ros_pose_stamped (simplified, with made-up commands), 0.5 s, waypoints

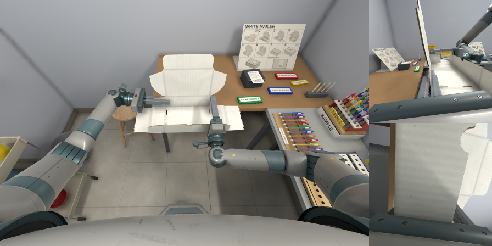R 614 -138 959, 100 -1 3, -3 0 100, 94. L 649 75 957, -1 -100 -8, -100 1 9, 2. Base. Head -1 56. Camera 127 -1 1538, 56 -1 -83, -1 -100 0
right_pose: {position: {x: 0.6145, y: -0.1380, z: 0.9595}, orientation: {x: 0.493, y: 0.489, z: 0.507, w: 0.511}}
right_gripper: {position: 0.0945}
left_pose: {position: {x: 0.6493, y: 0.0751, z: 0.9575}, orientation: {x: 0.538, y: -0.500, z: 0.456, w: 0.503}}
left_gripper: {position: 0.0024}
base: {forward: 0.0000, left: 0.0000, turn_left: 0.000}
head: {pan: -0.014, tilt: 0.974}

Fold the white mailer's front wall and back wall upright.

right_pose: {position: {x: 0.6165, y: -0.1380, z: 0.9495}, orientation: {x: 0.497, y: 0.493, z: 0.504, w: 0.505}}
right_gripper: {position: 0.0884}
left_pose: {position: {x: 0.6453, y: 0.0752, z: 0.9575}, orientation: {x: 0.514, y: -0.526, z: 0.475, w: 0.482}}
left_gripper: {position: 0.0000}
base: {forward: 0.0000, left: 0.0001, turn_left: 0.000}
